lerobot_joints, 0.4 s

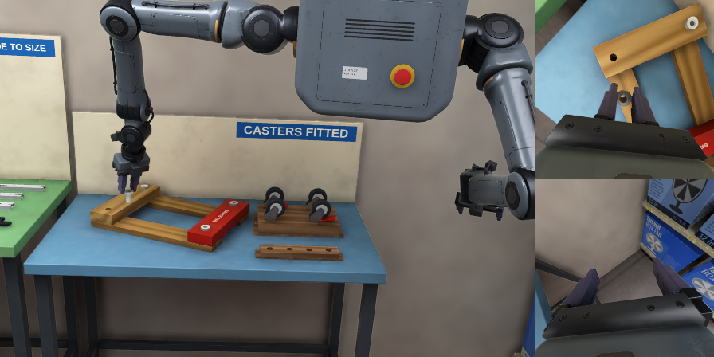R joints -46 14 -3 124 24 -33 -168, 315 -356 159, 71 -28 -65, -34 -94 4, 94. L joints -10 97 -53 94 -12 -13 -43, 265 683 142, 26 27 -93, 71 -70 0, 27. Torso joints 606. Base. Camera -1250 47 761, 93 13 -34, 15 -99 5
{"right_j1.pos": -45.5, "right_j2.pos": 14.1, "right_j3.pos": -3.4, "right_j4.pos": 124.4, "right_j5.pos": 24.2, "right_j6.pos": -33.4, "right_j7.pos": -167.7, "right_grip.pos": 100, "left_j1.pos": -9.5, "left_j2.pos": 97.0, "left_j3.pos": -53.3, "left_j4.pos": 94.0, "left_j5.pos": -12.4, "left_j6.pos": -13.0, "left_j7.pos": -42.8, "left_grip.pos": 29, "t1.pos": 606.2, "forward.pos": 0.0, "left.pos": 0.0, "turn_left.pos": 0.0}

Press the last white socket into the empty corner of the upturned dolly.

{"right_j1.pos": -45.5, "right_j2.pos": 14.0, "right_j3.pos": -3.4, "right_j4.pos": 124.4, "right_j5.pos": 24.2, "right_j6.pos": -33.4, "right_j7.pos": -167.7, "right_grip.pos": 100, "left_j1.pos": -7.2, "left_j2.pos": 89.1, "left_j3.pos": -49.5, "left_j4.pos": 78.5, "left_j5.pos": -17.6, "left_j6.pos": -6.2, "left_j7.pos": -47.7, "left_grip.pos": 0, "t1.pos": 606.3, "forward.pos": 0.0, "left.pos": 0.0, "turn_left.pos": 0.0}
